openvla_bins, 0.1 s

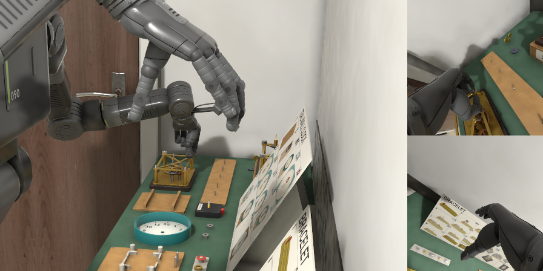R -23 -25 739, -2 96 28, 99 6 -12, 96, tips 15 -12 123, 21 106 124, 4 106 125, -13 107 122, -28 104 102. L -33 61 1783, -2 96 28, -16 28 -95, 10, tips 17 -31 106, 17 -68 109, 7 -44 74, -10 -41 66, -21 -39 60. Base. Camera 621, 2 -96 -28

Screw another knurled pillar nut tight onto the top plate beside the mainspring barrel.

128 128 128 128 128 128 255 128 128 128 128 128 128 128 128 128 128 128 128 128 128 128 130 127 133 128 128 128 19 128 128 128 128 129 128 128 128 128 128 128 128 128 128 128 128 128 128
